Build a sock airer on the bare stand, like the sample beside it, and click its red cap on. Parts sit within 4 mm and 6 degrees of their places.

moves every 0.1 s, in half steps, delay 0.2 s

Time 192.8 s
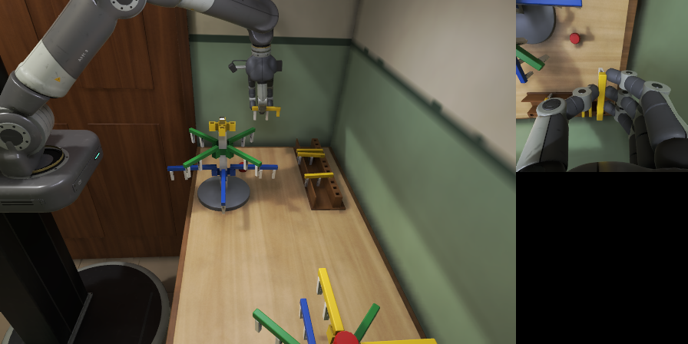C535 R507612507505600508494493600006t500484675i530514677m500514677r470513677e429523444

R405458428501498502500
R408460423501496504500
R412462415
R418464409
R423464405499498503500
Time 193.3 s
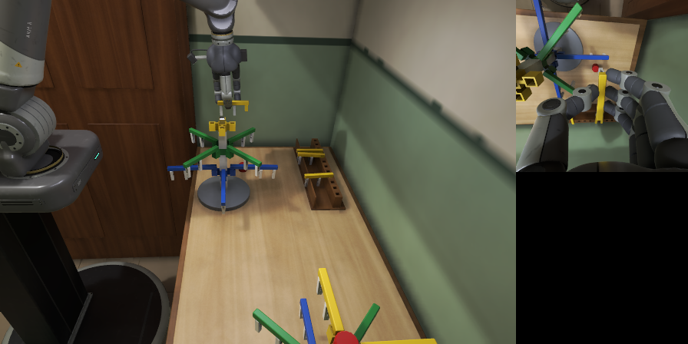C535 R480600487505599510491491599006t500484675i530514677m500514677r470513677e401503430

R430468401499496503500
R442474399
R458482409499498504500
R480494433
R497502459499498503500
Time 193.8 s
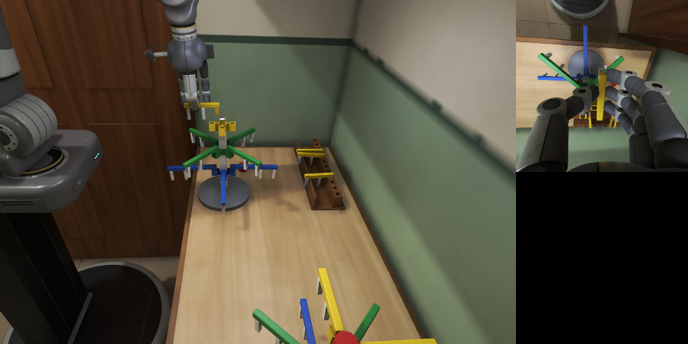C535 R461592460505599510490491599006t500484675i530514677m500513677r470513677e369496426

R505502482
hold
hold
hold
R501506504497500503500
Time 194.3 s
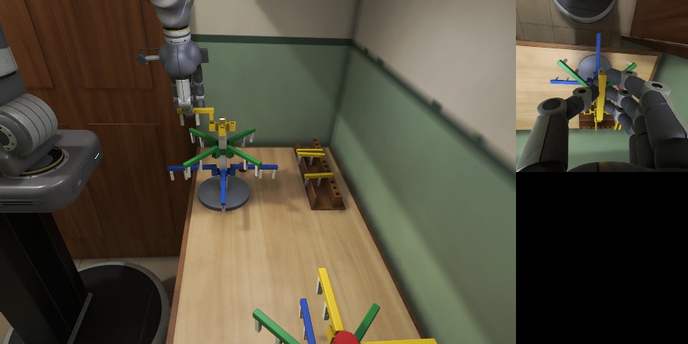C535 R460592453504599510489491599006t500484675i530514677m500513677r470513677e364496425

R502512506
R503516503498500501500
R500516500498500501500
R500516500
R500518500
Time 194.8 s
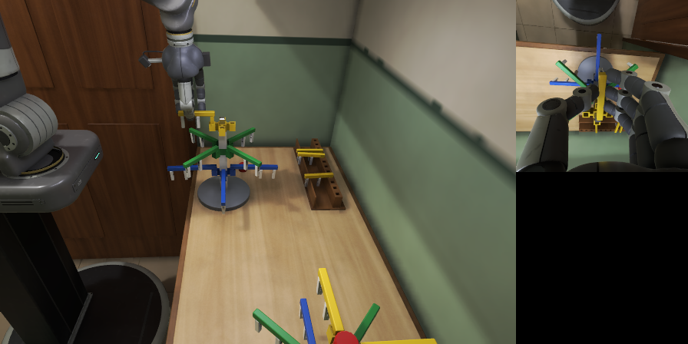C535 R460595454502600508489492599006t500484675i530514677m500513677r470513677e367496425

R500520500
R500520500
R500512500
R500504500
hold
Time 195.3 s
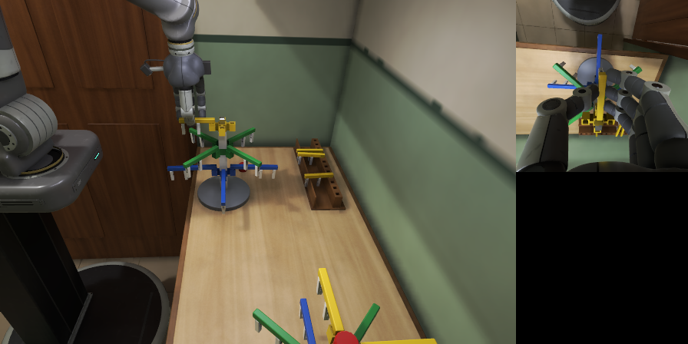C535 R460600454502600508489493599006t500484675i530514677m500513677r470513677e369496425

hold
Rt500515494i500490496m500492497r500492497
Rt500505498i500497499m500497499r500497499
Rt500499500i500501500m500501500r500501500
Rt500498500i500502500m500502500r500502500
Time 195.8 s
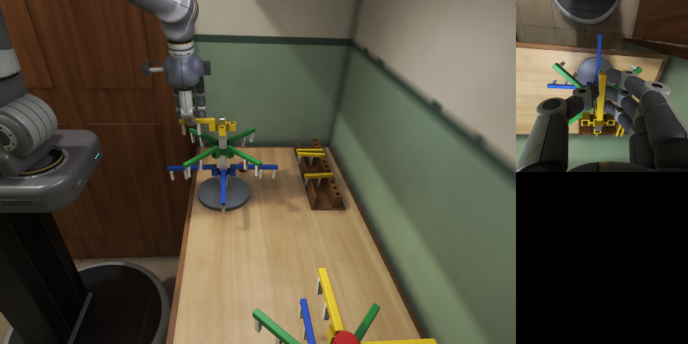C535 R460600454503600508489493599006t500484675i530514677m500514677r470513677e369496425

Rt500497500i500503500m500503500r500503500
Ri500503500m500503500r500503500
hold
Rt500499500i500502500m500503500r500502500
R500496500t500498500r500502500
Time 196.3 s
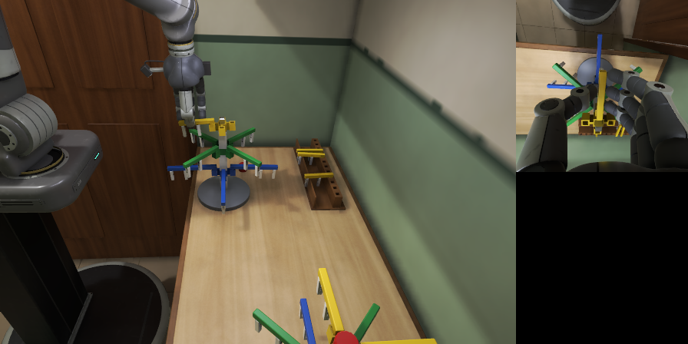C535 R460600454502600508489493599013t500480676i530517678m500517678r470517677e369496425

R500478500i500502500r500502500
R502458499
R520442502
R546440504
R581462510500500500500
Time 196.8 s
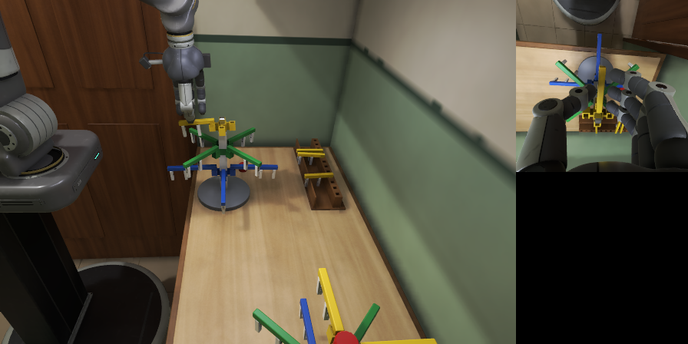C535 R461594454502600508489493599018t500478676i530520678m500519678r470519677e367496425

R607490514
R619516516499498498500
R618532514
R614544514
R612554514
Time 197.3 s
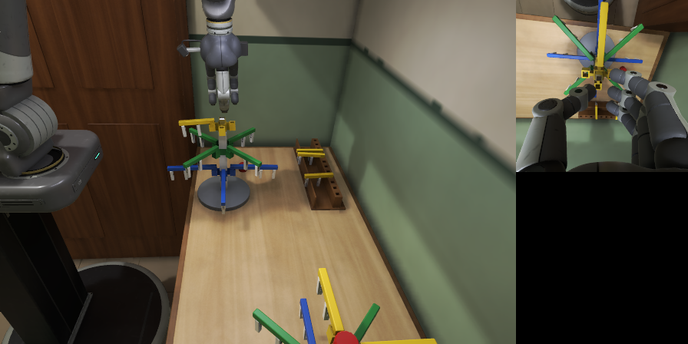C535 R486589457503600507488493599018t500478676i530520678m500519678r470519677e388499424

R607562514501498496500
R603566513
R601568514
R599574514
R597580513501500496500
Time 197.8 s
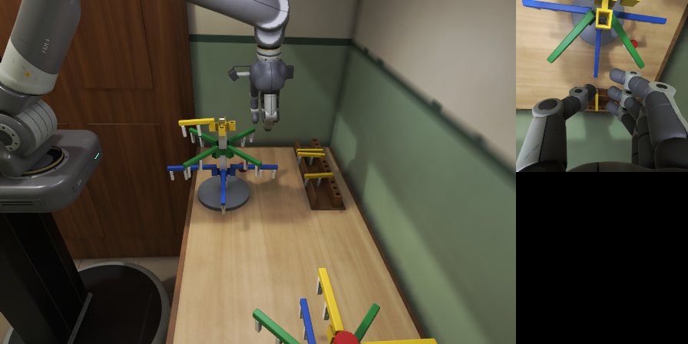C535 R515604460503600507487493599018t500478676i530520678m500519678r470519677e419512425

R592582512
R590586511501498496500
R585590510
R579592510
R568588509501500496500
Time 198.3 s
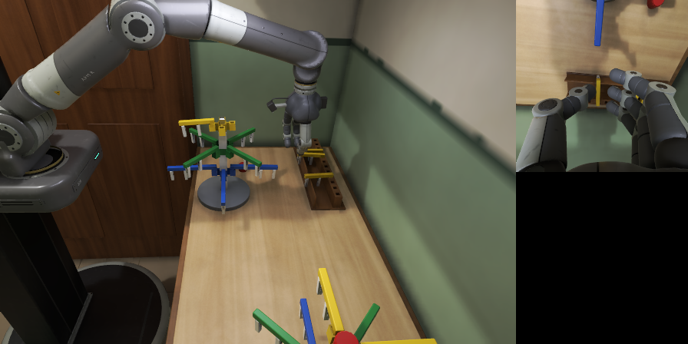C535 R541626463504600507486494599018t500478676i530520678m500519678r470519677e444534430

R549570507
R527548504
R511524501
hold
hold
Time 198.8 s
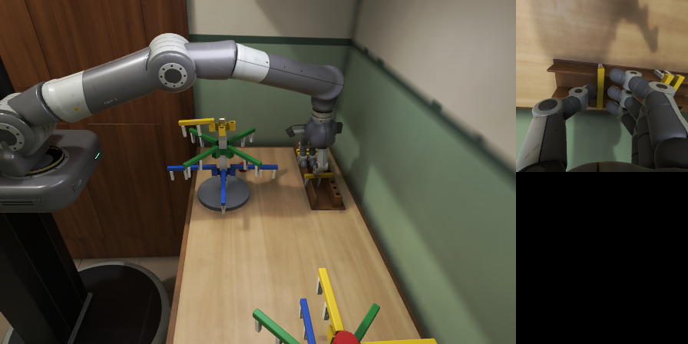C535 R554645465505600507486494599018t500478676i530520678m500519678r470519677e456558434

hold
R503508501499498503500t500501500
R503516503498498507500t500506498i500497499m500497499r500498499
R501522504t500502499i500499500m500499500r500500501
R501520502499498503500t500507497i500496499m500496499r500497499
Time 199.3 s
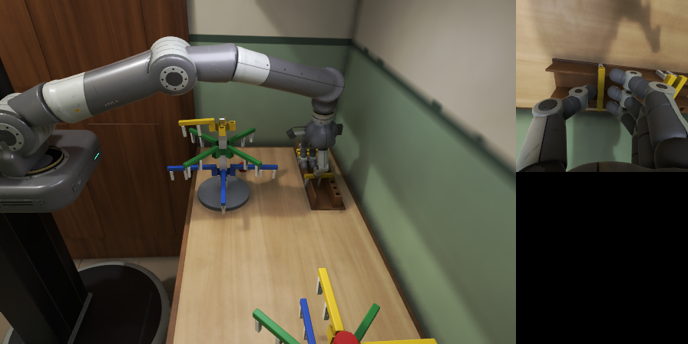C535 R554646465504600507485494599018t500478676i530520678m500519678r470519677e457560435

R499516498t500511496i500494498m500494498r500494498
R499516498t500499501i500501500m500501500r500500501
R500512500t500494503i500502501m500503501r500502501
Rt500492504i500502502m500503502
hold
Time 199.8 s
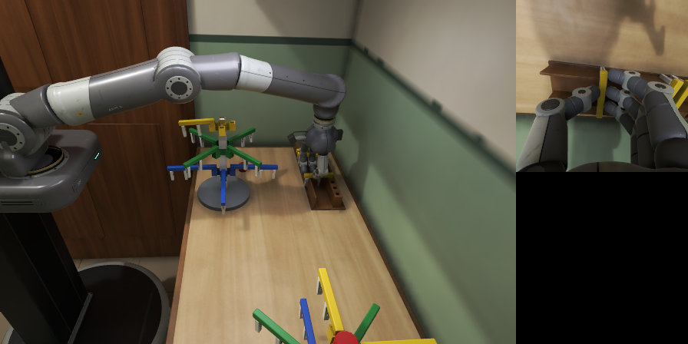C535 R555650466502600506485494599009t500484674i530518677m500517677r470516677e459565436

Rt500498500
Rt500500499i500499500
Rt500501499
Rt500505500i500493500m500494500r500496501
Ri500494499r500496500
Rt500505500i500494499m500494499r500495500
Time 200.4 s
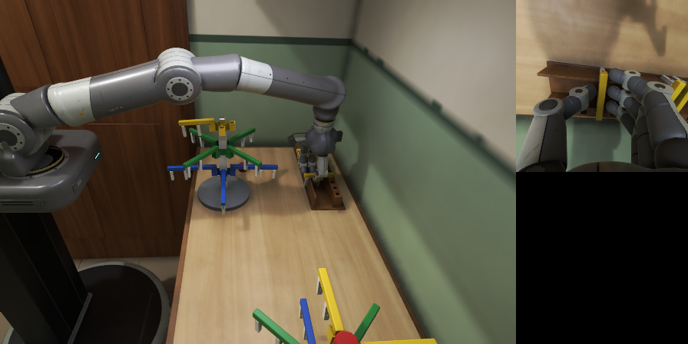C535 R555651466502600506484494599017t500479676i530519679m500519679r470518678e459566436

Rt500500499i500498500m500494500r500494500
Rt500499500m500498500
Rt500501500r500499500
Rt500508498i500497499m500498499r500499499
R499500498t500513495i500494497m500495497r500497497
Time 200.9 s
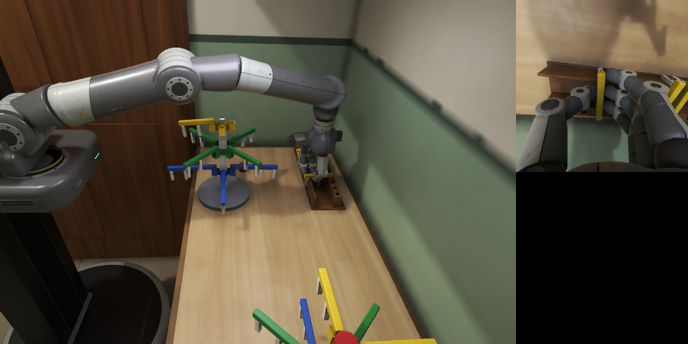C535 R555651466502600506484494599009t500480676i530514679m500513679r470513679e459566436

Rt500516494i500492497m500493497r500494497
Rt500514494
R499492503500504500500m500492497r500493498
R499482504500508500500
R499466504500508500500
R499452503
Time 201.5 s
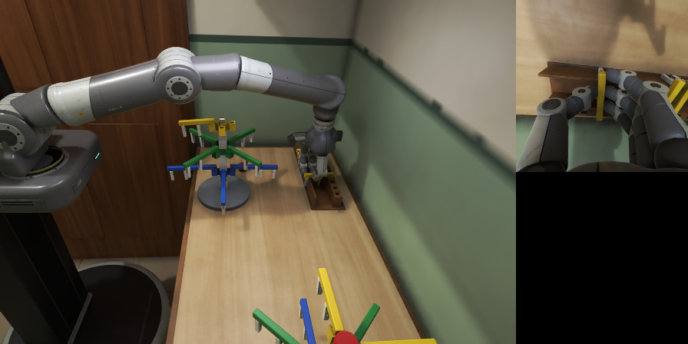C535 R555650466502600506487494599007t500483676i530513678m500513678r470513678e459566436

R500446500
R500448500
R500464500
R500484500
hold
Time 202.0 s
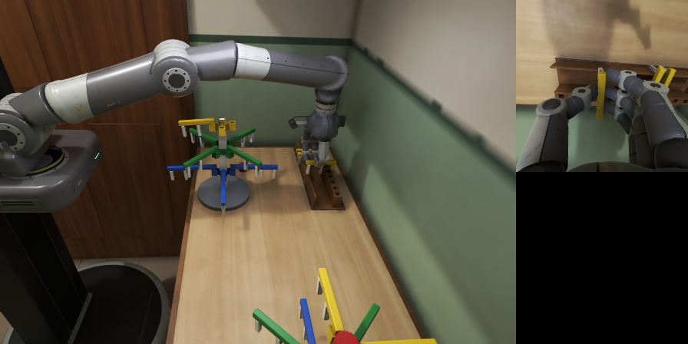C535 R555638466502600506489494599007t500483676i530513678m500513678r470513678e457562437

hold
hold
R491480499500514500500t500519492i500489496m500489496r500490496
R482460497500532500500t500522490i500488495m500487495r500488495
R471448495500558500500
R464452493502580499500e456414506
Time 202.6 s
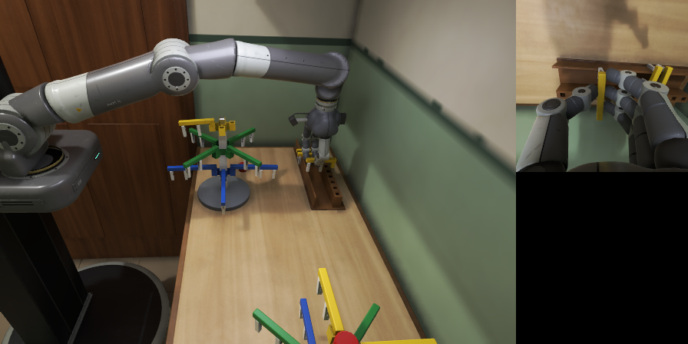C535 R554636466502600506493494600007t500483676i530513678m500513678r470513678e457560437

R458452495502588499500r500488495e449414512
R456450493500590500500
R453452492500592500500
R451452491501594502500
R448450494501596502500
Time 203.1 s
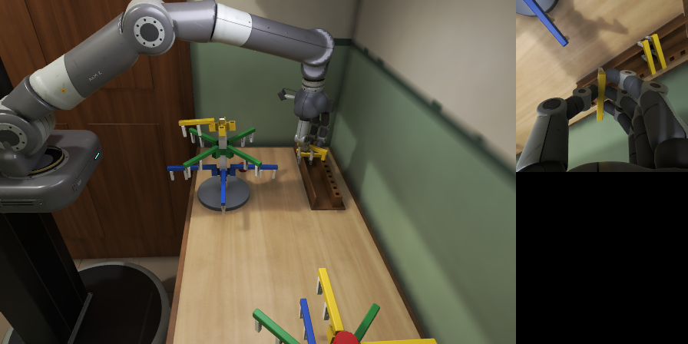C535 R544622465507600503560493580006t500483676i530513678m500513678r470513678e445538439

R447452492500596500500
R447454492500594500500
R445454493500594500500
R445454493500596500500
R447456492498596501500
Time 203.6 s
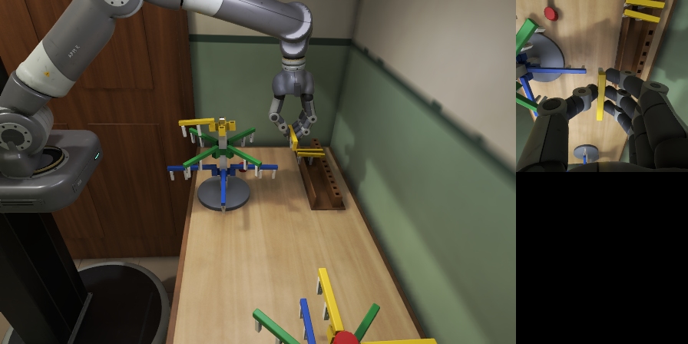C535 R530609462508600497600492501006t500483676i530513678m500513678r470513678e430522443

R446460490499594503500
R446462490499594503500
R447464492498594501500
R447470492498590501500
R451480493498570501500
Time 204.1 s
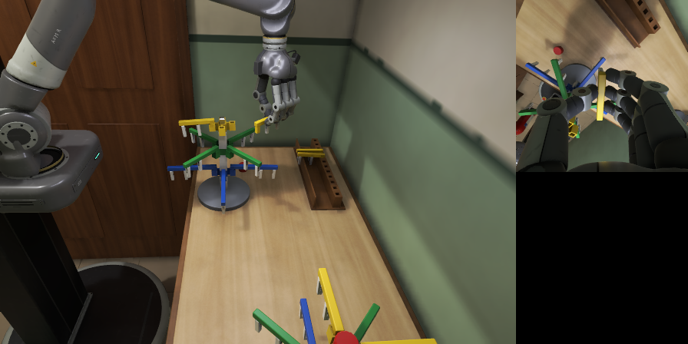C535 R515597459503600492562492422006t500483676i530513678m500513678r470513678e417514447

R456490495499544503500
R472496497501522502500
hold
hold
hold
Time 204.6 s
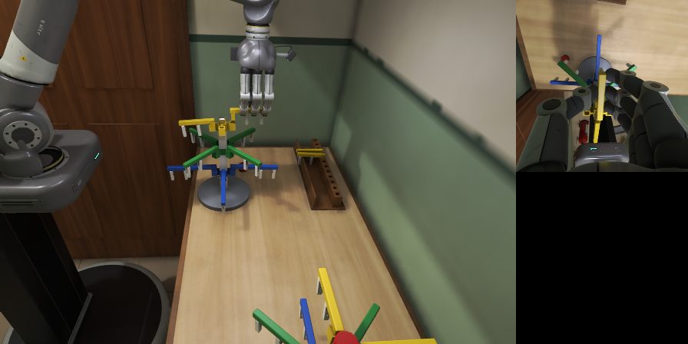C535 R503592458498600491511492401006t500483676i530513678m500513678r470513678e407509447

R499506498500500500500
R499512496502502499500
R501514497
R499514498
R500516500
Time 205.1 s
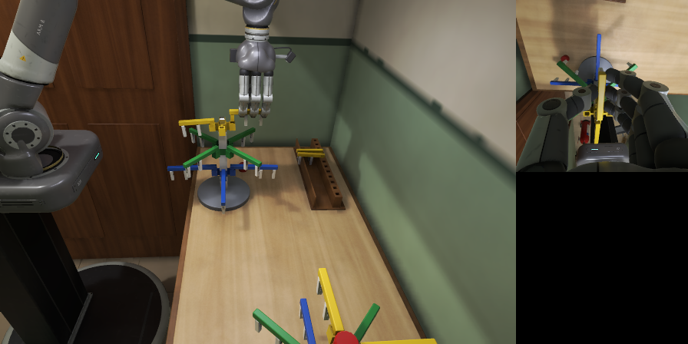C535 R502594458498600492510492401006t500483676i530513678m500513678r470513678e408509447

R500518500
R500520500
R500520500
hold
R500502500
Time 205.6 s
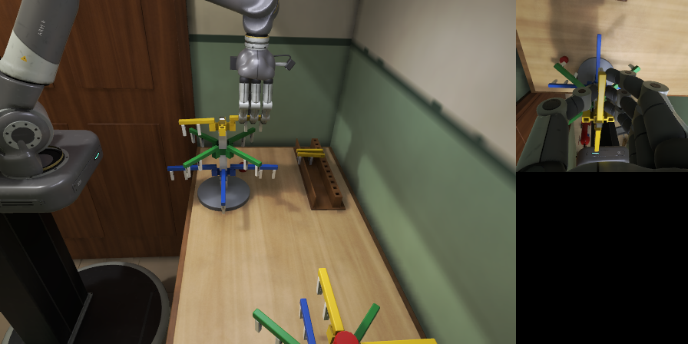C535 R503598457498600492510492401006t500483676i530513678m500513678r470513678e408509447

hold
hold
Rt500511496i500494498m500493498r500494498
Rt500499500i500499500m500499500r500499500
Rt500498500i500502500m500501500r500501500
Rt500498500i500503500m500503500r500503500
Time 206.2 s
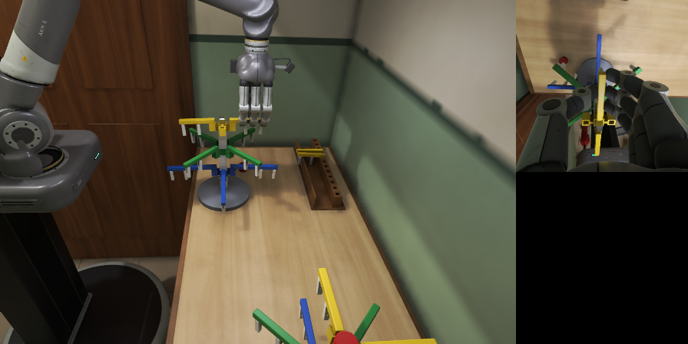C535 R503600457498600492510492401007t500483676i530513678m500513679r470513678e409510447

Rt500497500i500504500m500504500r500504500
Rt500496500i500506500m500507500r500506500
Rr500505500
Rt500498500
hold
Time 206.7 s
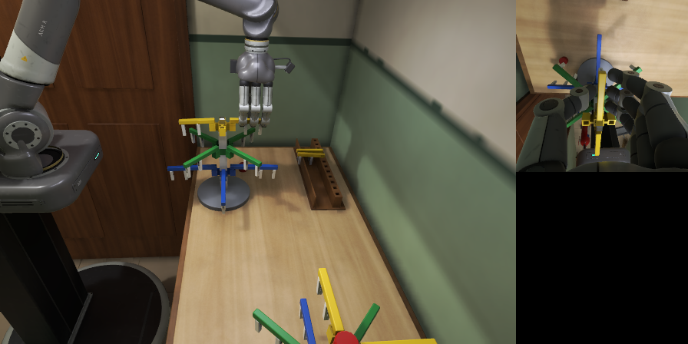C535 R503600457498600492510492401017t500478676i530518679m500518679r470518678e409510447

hold
R500490500m500500499
R500474500
R499464498
R499464498
R500474500
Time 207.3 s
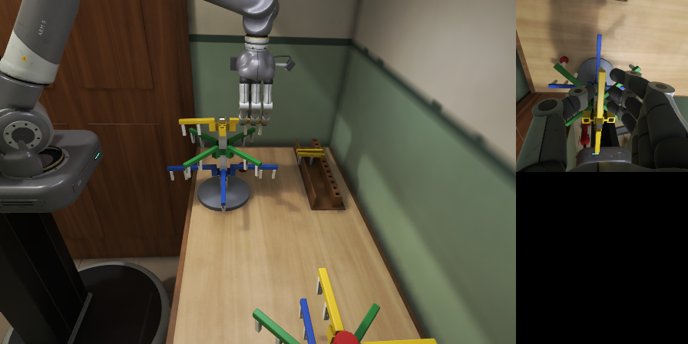C535 R503597458498600492510492401020t500477676i530521679m500521678r470520678e408509447

R500488500
hold
hold
R495486510500498500500t500503499i500498499m500499500r500499500
R486476528500494500500t500510497i500494498m500496499r500495499
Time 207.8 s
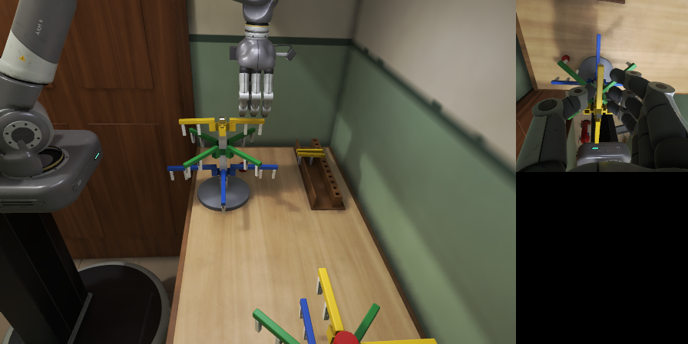C535 R503592457498600492510492401020t500477676i530521679m500521678r470520678e407509446

R470480556502488499500t500503499i500498499m500499500r500499499
R457496581503482501500t500510496i500494498m500495498r500495498
R449510596501480502500t500498502i500500501m500498501r500499501
R448522599501480502500t500503499i500499500m500498500r500498500
R450532592503482501500t500508497i500496499m500496499r500495499
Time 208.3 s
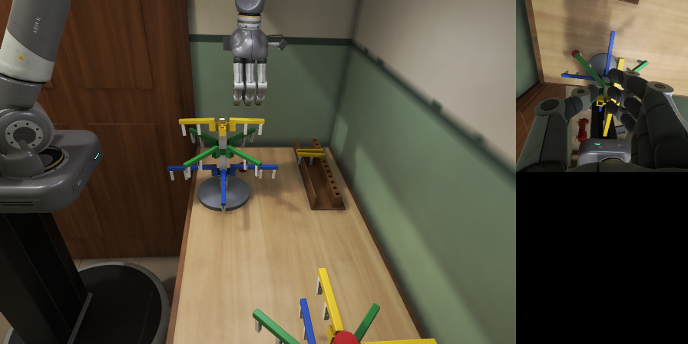C535 R497588469499600493519494402012t500483674i530517677m500519677r470517677e403507447

R456540579503482501500t500497501i500501500m500500501r500501500
R471540554503488501500i500502501m500501501r500502501
R486534528503494501500
R496518508
hold
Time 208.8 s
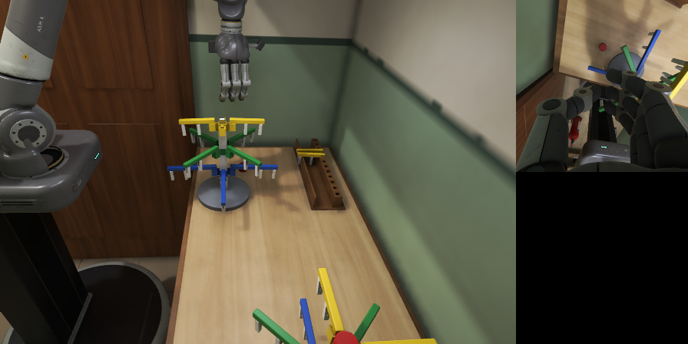C535 R484597491499600494535495406009t500484674i530516677m500516678r470516677e399507452

hold
hold
R500500500 B501500500
B509500500
B523500500
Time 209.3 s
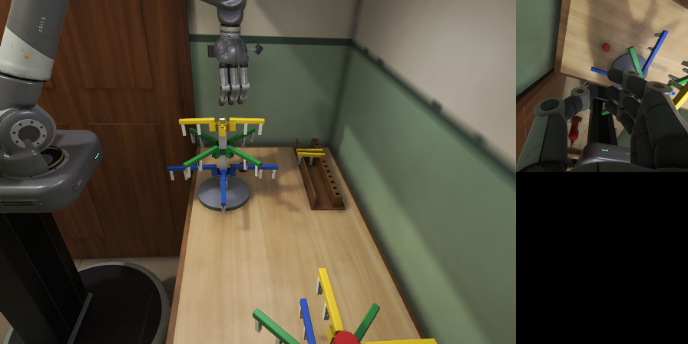C535 R484600492499600495535495407012t500481676i530517678m500517678r470517678e399507452

B532500500
B530500500
B517500501
hold
hold
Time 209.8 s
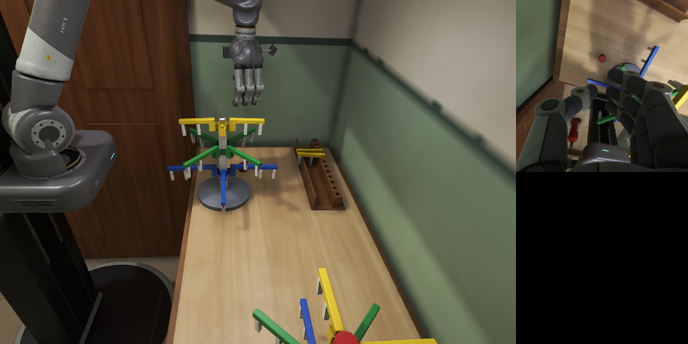C535 R496600493498600495535496407013t500481676i530517678m500517678r470517678e411507453

hold
hold
hold
hold
R513496502500486500500
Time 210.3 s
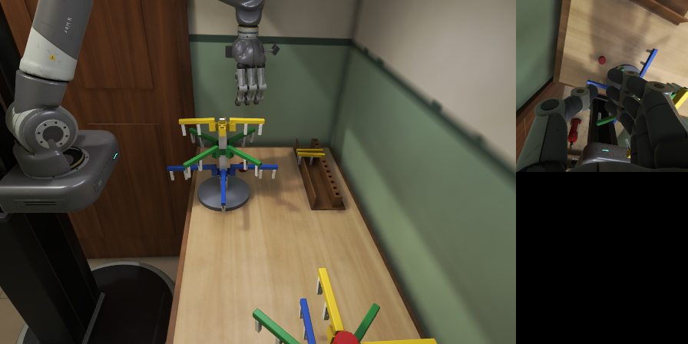C535 R497600494499600495536495407013t500481676i530517678m500517678r470517678e412507453

R529496505500470500500
R545512509498444501500
R556528511498420501500
R563540513500408500500
R568546514500404500500
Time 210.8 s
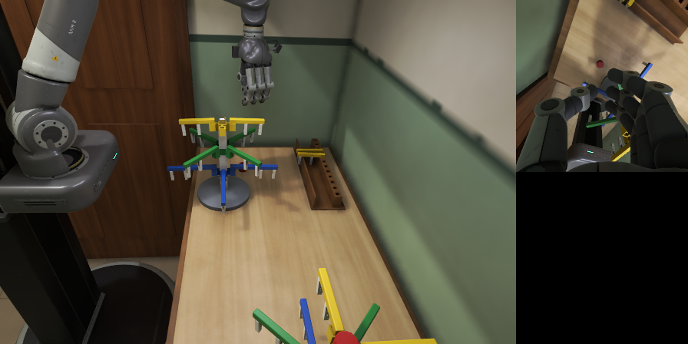C535 R502600495500600494557495418013t500481676i530517678m500517678r470517678e416510455

R568550514499402498500
R569554513499402498500
R569556513499402498500
R569558513499402498500
R568558514501402497500
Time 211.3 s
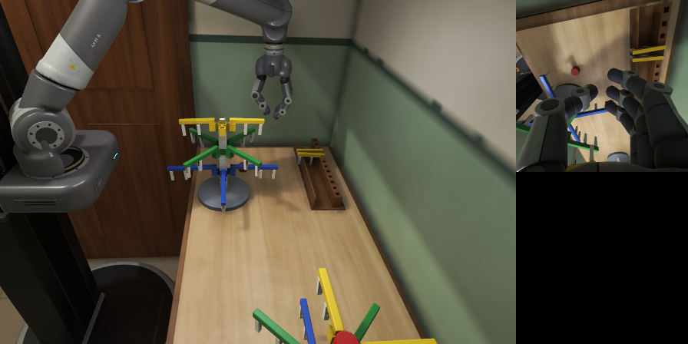C535 R520613498504600495600495494013t500481676i530517678m500517678r470517678e432520458

R565558513501404497500
R564558511501406496500
R561558512501406497500
R556558511501408497500
R553558508501412497500
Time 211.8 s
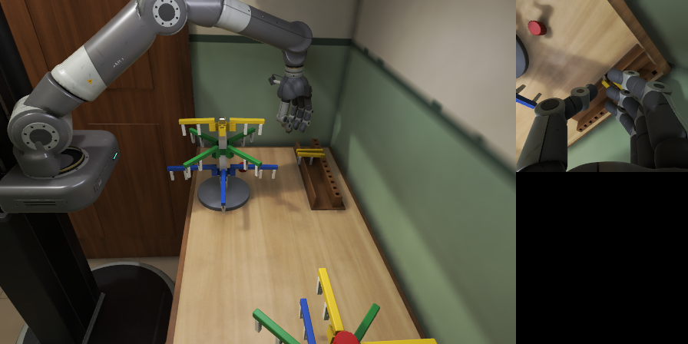C535 R539629502508600500565495576013t500481676i530517678m500517678r470517678e450535456

R542552507501432497500
R527546506501458497500
R514528504501480497500
R504508501501494497500
hold
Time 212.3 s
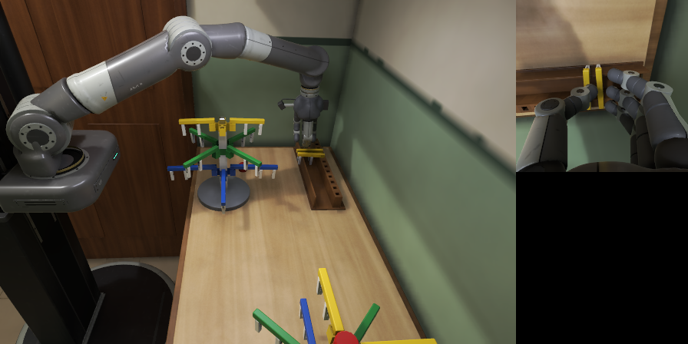C535 R551644505506600506501494600013t500481676i530517678m500517678r470517678e462553455

hold
R492504501511498501500
R486506502519496500500
R491508497516498499500
R496512499
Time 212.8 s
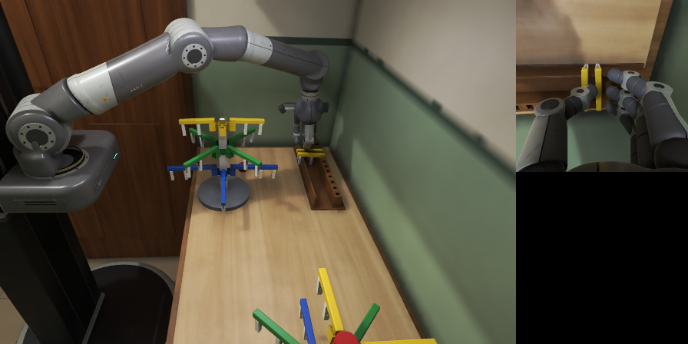C535 R551645505506599509498491600013t500481676i530517678m500517678r470517678e462553453

R497510499
R499502492
R498500488
R499502490
R499500492
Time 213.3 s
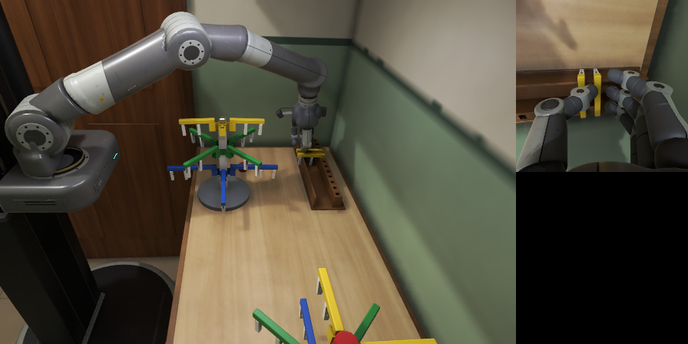C535 R549647504507598516497484599013t500481676i530517678m500517678r470517678e462549448

R499498492
R499494496
R502492499498498501500
R511496507489494499500
R518500515481492500500
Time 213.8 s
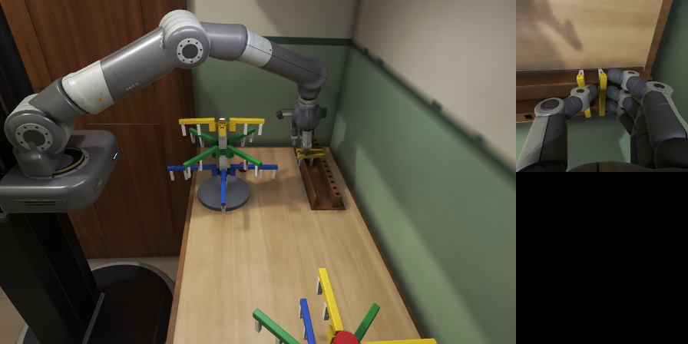C535 R549647502507598517497484599013t500481676i530517678m500517678r470517678e462548446

R511502515485496501500
hold
R501498496497500499500
hold
hold
